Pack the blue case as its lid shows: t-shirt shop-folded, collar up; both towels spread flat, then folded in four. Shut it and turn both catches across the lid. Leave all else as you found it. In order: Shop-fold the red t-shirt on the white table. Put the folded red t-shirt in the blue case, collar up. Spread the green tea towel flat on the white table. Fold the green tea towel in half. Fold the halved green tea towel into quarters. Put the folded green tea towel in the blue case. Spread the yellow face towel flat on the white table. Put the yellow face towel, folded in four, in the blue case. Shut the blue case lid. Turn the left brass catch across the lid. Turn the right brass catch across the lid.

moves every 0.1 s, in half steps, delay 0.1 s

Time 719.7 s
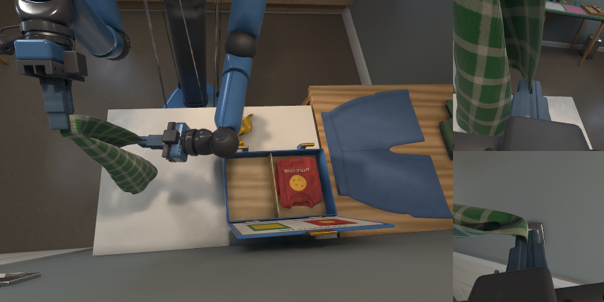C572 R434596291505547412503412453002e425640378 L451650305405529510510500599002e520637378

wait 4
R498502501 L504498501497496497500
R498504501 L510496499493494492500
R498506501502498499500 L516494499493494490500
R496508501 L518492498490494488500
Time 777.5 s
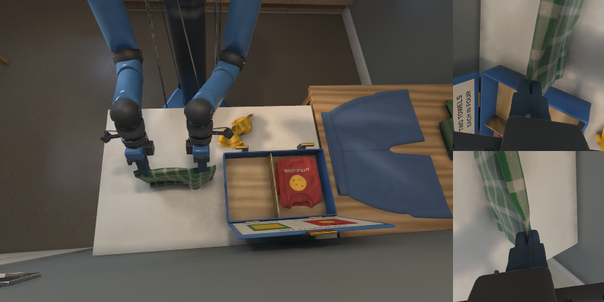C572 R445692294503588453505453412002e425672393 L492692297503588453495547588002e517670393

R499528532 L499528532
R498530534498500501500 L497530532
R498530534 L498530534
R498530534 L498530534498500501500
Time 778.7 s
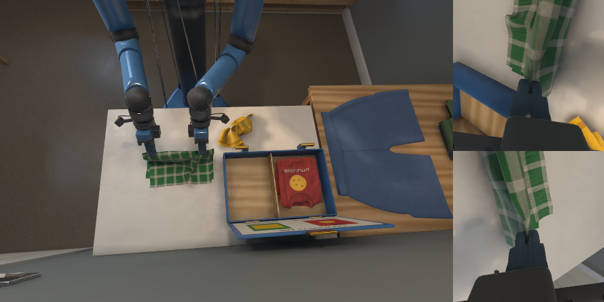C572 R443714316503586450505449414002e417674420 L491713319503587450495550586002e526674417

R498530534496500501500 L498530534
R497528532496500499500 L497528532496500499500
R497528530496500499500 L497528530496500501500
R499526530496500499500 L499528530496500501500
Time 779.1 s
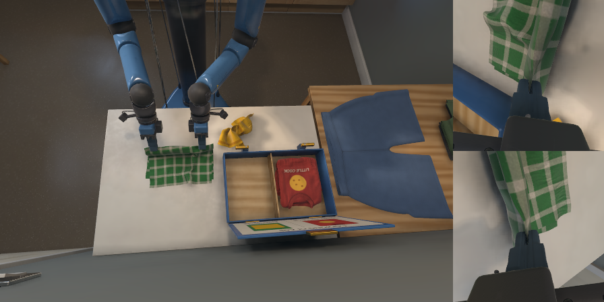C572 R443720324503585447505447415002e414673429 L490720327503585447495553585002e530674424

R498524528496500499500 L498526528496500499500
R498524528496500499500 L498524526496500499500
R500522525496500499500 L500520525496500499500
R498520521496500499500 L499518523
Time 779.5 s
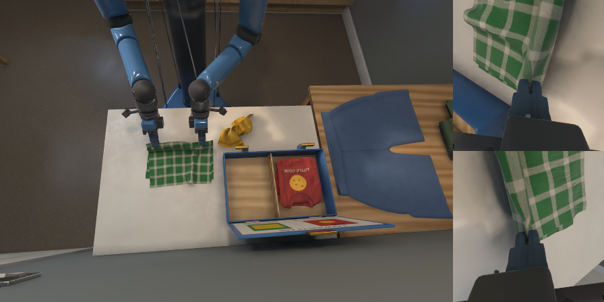C572 R443726330504583444505444417002e411671436 L490726333504583445495555583002e534674429

R498518521 L498518521496500501500
R500516519498500501500 L500516519496500501500
R499514517496500501500 L499514517
R498512515 L498512515497500499500
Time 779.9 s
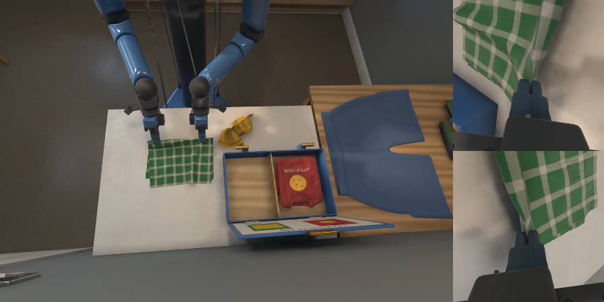C572 R442730334503582442505442418002e408670440 L490729337503582443495558582002e537673432

R499508511 L499510511
R500504506 L500504506
hold
L500500500
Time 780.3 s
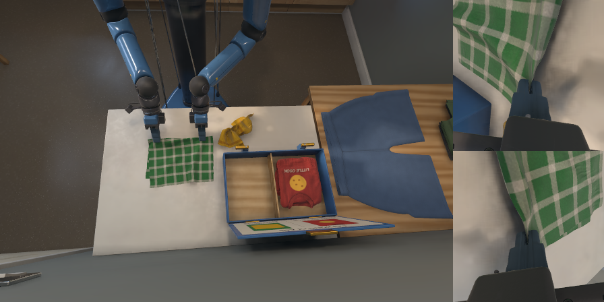C572 R442731336503581442505442419002e406669441 L490731339504581442495558581002e539673433

hold
R500500500499500498518 L500500500500500500518
hold
hold
hold
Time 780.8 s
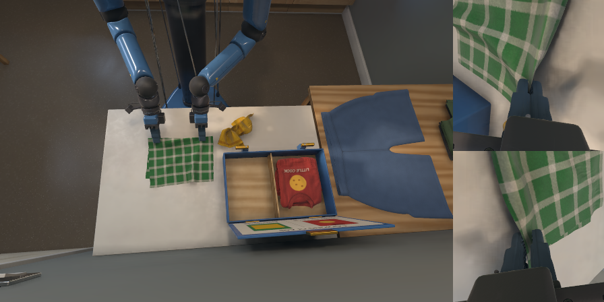C572 R442731336504581442504441419018e406669442 L490731339504581442495558581010e539673433

hold
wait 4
R499500504 L499498504
R499498509501500502500 L499498509
R500494515504500501500 L498496515504500501500
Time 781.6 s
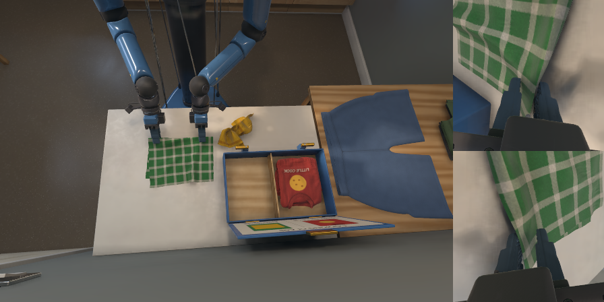C572 R442731337504581442504441419020e406669442 L490731339504581442495558581020e539673433

R502492518511500501500 L498492520511500501500
R498488515513500502500 L498488515515500500500
R499484509515500502500 L500484508515500502500
R499482504519500500500 L501482504518500503500
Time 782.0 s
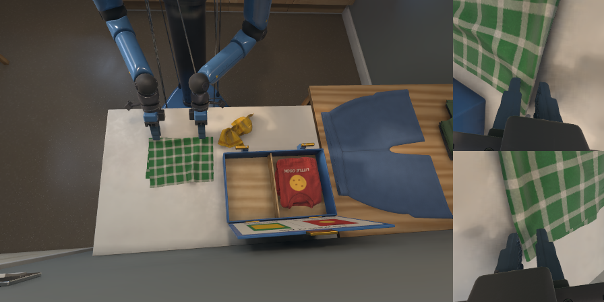C572 R442730340503585447505447416020e405669442 L489729343504585447495553585020e539673434

R501480502521500500500 L501480502520500502500
R500480500521500500500 L498480501521500500500
R501480497520500502500 L500480500521500500500
R501484496520500502500 L501482496519500500500
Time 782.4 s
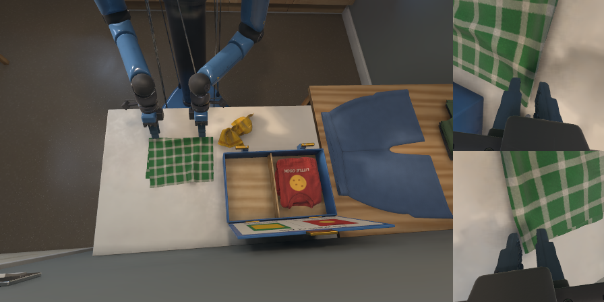C572 R442725341503591460505460409020e409671438 L489725344502592460494540591020e536673431

R500486492519500500500 L500486492519500500500
R499488490517500501500 L500488487517500501500
R500490487513500502500 L500490487515500502500
R501492489511500501500 L501492489511500501500
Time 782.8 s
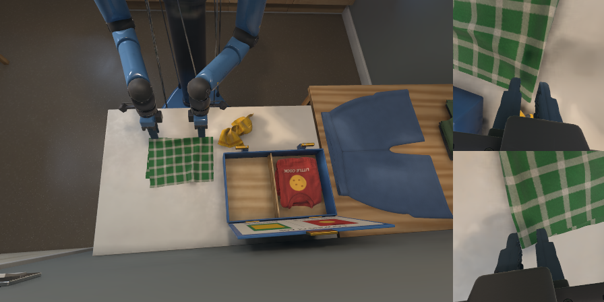C572 R442722339502596473505473404020e414673430 L489722342502596473494527596020e530674425

R501494491508500500500 L501494491508500500500
R501496496504500501500 L501496496504500501500
hold
hold
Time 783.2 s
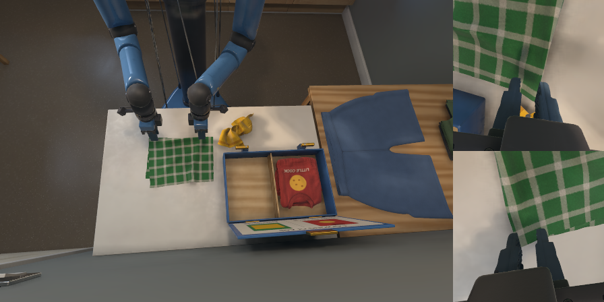C572 R442721337502598479506479402020e416674425 L490721340501598480494521598020e528675421

hold
R500502487504500499500
R500502475506500500500
R499504463511500501500
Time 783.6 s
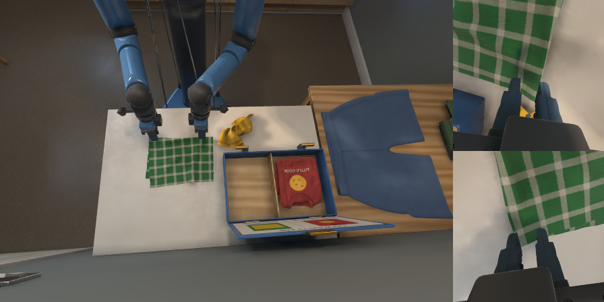C572 R442721336502598480506480402020e416674423 L490721340501598479494521598020e528675421

R499506456513500500500
R499510456513500502500
R498516459513500502500 L500500500
R498520461513500500500
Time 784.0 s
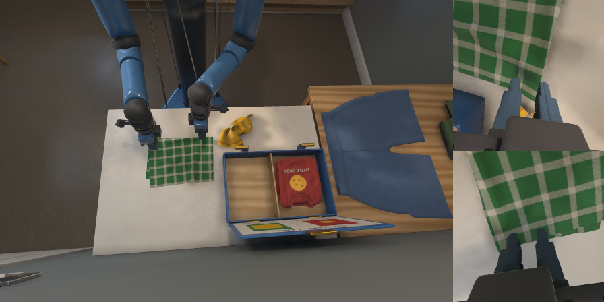C572 R442723327501599489506489401020e420674411 L490721340501598479494521598020e528675421

R499524465511500501500
R500532473509500501500
R500536479506500500500
R499534484504500499500
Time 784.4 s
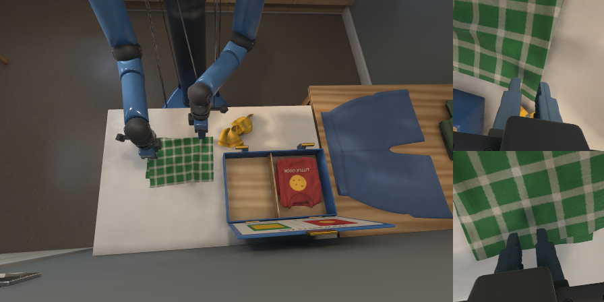C572 R442729320500600498506498400020e423673399 L490721340501598479494521598020e528675421

R501526489502500499500
R501514496
hold
hold
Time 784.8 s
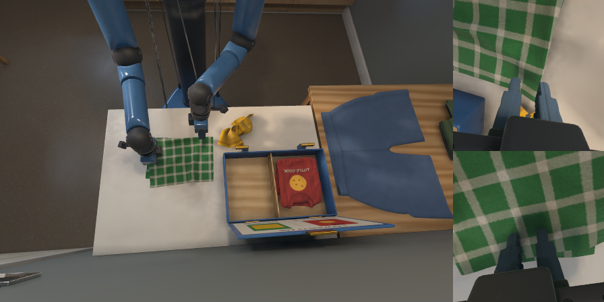C572 R442734317501600500506500400020e424673395 L490721340501598479494521598020e528675421

hold
R500502500
hold
R500502500
hold
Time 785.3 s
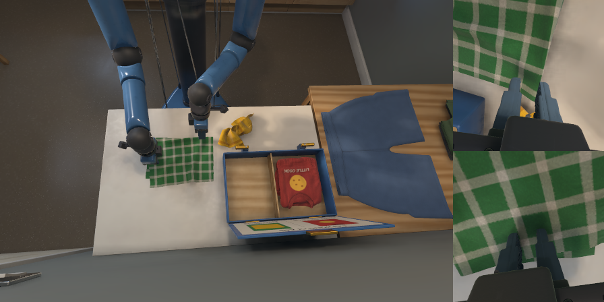C572 R442735317501600500506500400020e424673395 L490721340501598479494521598020e528675421

R497502505
R497502509
R496502514
R495500516
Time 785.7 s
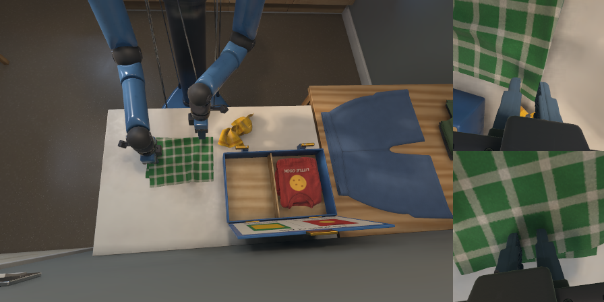C572 R441735318501600500506500400020e423673396 L490721340501598479494521598020e528675421

R495502516
R497502516
R497502516
R495504516
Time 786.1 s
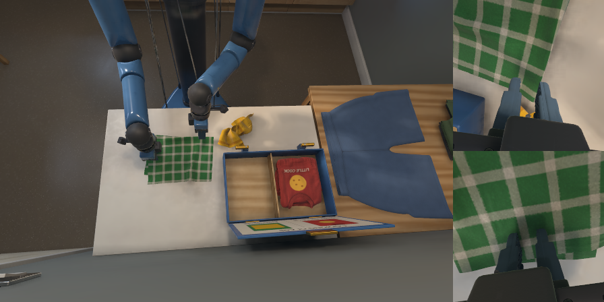C572 R440735322501600499506499400020e423673400 L490721340501598479494521598020e528674421

R494502514
R496502514
R497504511
R497502509
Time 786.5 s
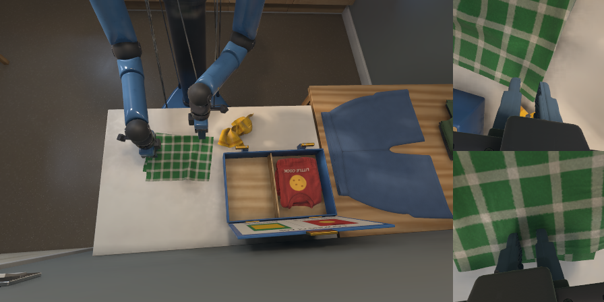C572 R439735325500600499506499400020e422674403 L490721340501598479494521598020e528675421

hold
hold
hold
R500496500503504501530
R501488497503506501500
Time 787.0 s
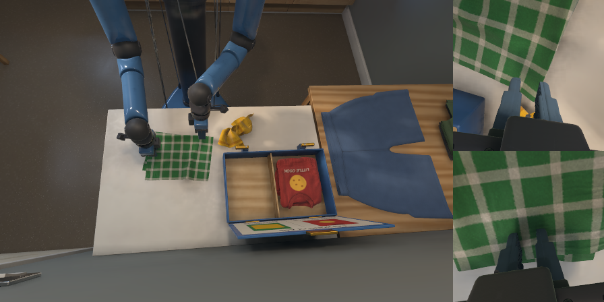C572 R439735325500600499506499400020e422674404 L490721340501598479494521598020e528675421

R502480493500508500500
R501478491500510500500
R500482492500514500500
R499486490500518500500
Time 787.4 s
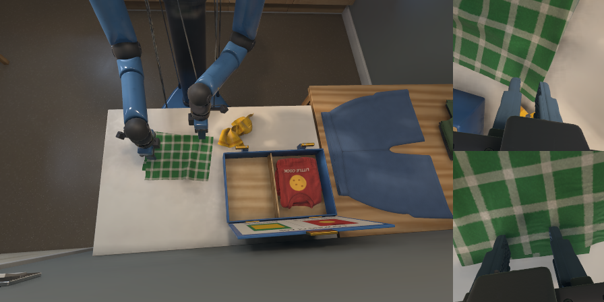C572 R439732324500600500500500400050e422674402 L490721340501598479494521598020e528675421

R501490489500522500500
R500492487500524500500
R500492485500526500500
R501490483500528500500
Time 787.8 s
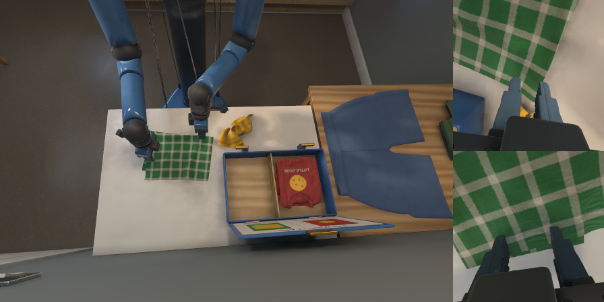C572 R439730322500600500484500401050e422673400 L490721340501598479494521598020e528675421

R500492481500530500500
R498494480500532500500
R498494480500532500500
R500494479500534500500
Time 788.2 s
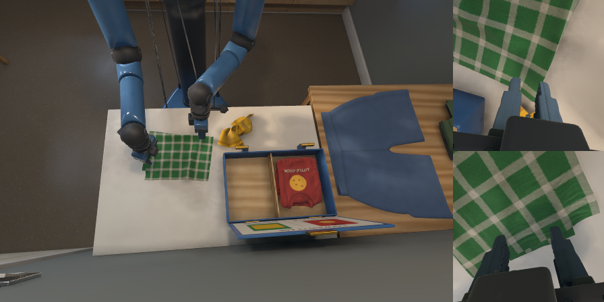C572 R439728318500600500462500408050e423673396 L490721340501598479494521598020e528675421

R499494477500534500500
R497496478500534500500
R497498478500534500500
R499498477500534500500
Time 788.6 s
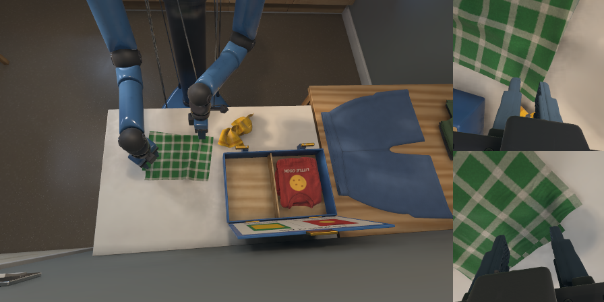C572 R439727313500600501439501421050e424672391 L490721340501598479494521598020e528675421

R500498479500534500500
R500498479500534500500
R498502482501534502500
R498500482499532503500
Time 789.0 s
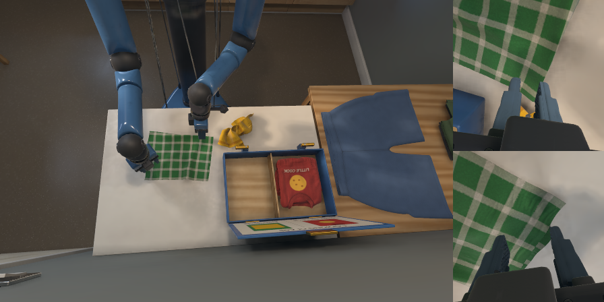C572 R439727308500600501421501439050e424670386 L490721340501598479494521598020e528675421

R499502484500530500500
R499502484500528500500
R499502484500526500500
R500502485500526500500
